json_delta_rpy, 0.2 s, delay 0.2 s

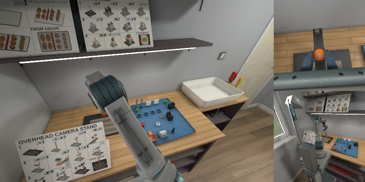R 732 215 252, 52 -2 -85, -3 -100 0, 29. Base. Camera 7 124 775, 77 -24 -59, -30 -96 0

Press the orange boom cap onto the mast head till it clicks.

{"arm": {"grip": 0.37}}
